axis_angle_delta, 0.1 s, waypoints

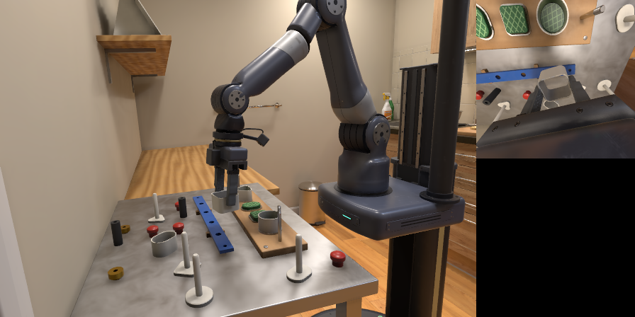R 509 87 119, 12 3 -99, -23 97 0, 52. Base. Camera 644 725 342, -26 -95 -20, -96 27 -6

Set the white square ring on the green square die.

position: -8.9 -6.0 -1.3; rotation: -0.01 0.03 -1.00 11.4; gripper: 4.3
base: 0.0 0.0 0.0
